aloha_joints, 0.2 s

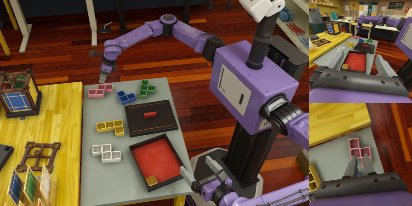R joints 104 73 75 89 55 86 18, 581 -480 96, 33 -15 -93, -42 -91 0, 22. L joints 161 66 6 101 39 -84 93, 472 262 254, 7 -98 -19, -99 -4 -12, 94. Torso joints 682. Base. Camera 818 673 1090, -30 -63 -72, -90 43 0
[2.816, 1.154, 0.108, 1.755, 0.677, -1.473, 1.624, 1.00, 1.809, 1.266, 1.318, 1.559, 0.954, 1.507, 0.315, 0.23, 0.682, 0.000, 0.000, 0.000]

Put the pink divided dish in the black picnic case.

[2.819, 1.155, 0.106, 1.756, 0.676, -1.474, 1.625, 1.00, 1.759, 1.229, 1.306, 1.485, 0.989, 1.468, 0.333, 0.23, 0.682, 0.000, 0.000, 0.000]
